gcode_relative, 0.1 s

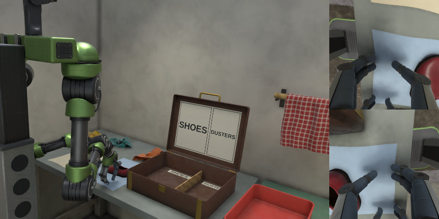R 375 -67 813, 0 0 -100, -100 0 0, 30, tips 0 -24 145, 12 23 147, -12 23 147. L 375 69 813, 0 0 -100, 100 -1 0, 34, tips 0 25 145, 12 -25 146, -12 -25 147. Base. Camera -603 -1075 1532, 80 56 -23, 58 -81 5

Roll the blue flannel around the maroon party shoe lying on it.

T1 G91 G1 X0.3 Y-0.4 Z-2.4 A0.0 B0.0 C0.0 S29.8
T2 G91 G1 X-0.1 Y0.2 Z-2.9 A0.0 B0.0 C0.0 S28.9
T2 M100 (thumb) 0.0 -5.3 -1.0
T2 M100 (index) 0.0 4.4 -1.0
T2 M100 (middle) 0.0 4.6 -1.0
